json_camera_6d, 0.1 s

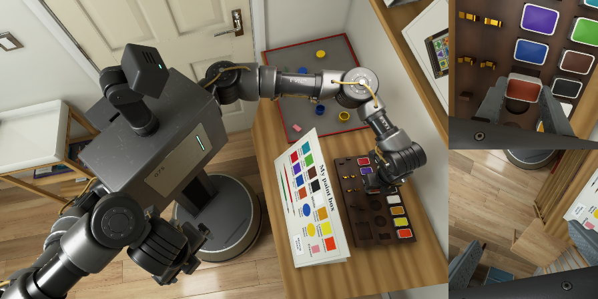R -75 240 670, 16 41 90, 66 -72 21, 110. L 543 140 1077, 16 41 90, 99 -12 -12, 41. Base. Camera 1178, -16 -41 -90
{"right": {"position": [-0.075, 0.240, 0.670], "rotation": [-0.730, -0.562, 0.388, 0.665, -0.716, 0.213], "gripper": 0.110}, "left": {"position": [0.543, 0.140, 1.077], "rotation": [-0.065, -0.904, 0.422, 0.985, -0.125, -0.115], "gripper": 0.041}, "base": [0.000, 0.000, 0.000]}

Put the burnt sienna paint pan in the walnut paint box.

{"right": {"position": [-0.074, 0.239, 0.670], "rotation": [-0.730, -0.562, 0.388, 0.665, -0.716, 0.213], "gripper": 0.110}, "left": {"position": [0.546, 0.145, 1.088], "rotation": [-0.065, -0.903, 0.424, 0.985, -0.125, -0.117], "gripper": 0.035}, "base": [0.000, 0.000, 0.000]}
